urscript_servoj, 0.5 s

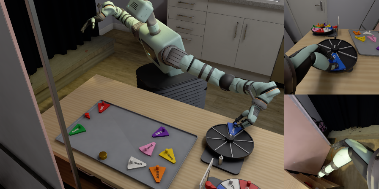R joints 4 91 57 140 -127 90 -67, 470 -287 211, 61 68 -42, 58 -74 -34, 81, tips 13 -10 103, 18 89 104, 3 90 105. L joints -34 47 99 69 134 -112 45, 93 735 68, 55 -41 -72, -50 -86 11, 2, tips 14 -29 105, 14 -48 106, 5 -38 55. Torso joints 89. Base. Camera 824 1358 881, -33 -74 -59, -91 42 -2
servoj([0.0693, 1.5886, 0.9892, 2.4420, -2.2144, 1.5636, -1.1638]) # right
rq_move(0) # right
set_thumb([0.013, -0.010, 0.103]) # right
set_index([0.018, 0.089, 0.104]) # right
set_middle([0.003, 0.090, 0.105]) # right
servoj([-0.5964, 0.8206, 1.7279, 1.1985, 2.3453, -1.9610, 0.7799]) # left
rq_move(249) # left
set_thumb([0.014, -0.029, 0.105]) # left
set_index([0.014, -0.048, 0.106]) # left
set_middle([0.005, -0.038, 0.055]) # left
set_torso([0.089])
set_base([0.000, 0.000, 0.0000])

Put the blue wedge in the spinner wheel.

servoj([-0.5161, 0.7622, 1.7653, 1.2348, 2.3183, -1.9139, 0.6967]) # left
rq_move(244) # left
set_thumb([0.015, -0.027, 0.105]) # left
set_index([0.015, -0.050, 0.106]) # left
set_base([0.000, 0.000, 0.0003])
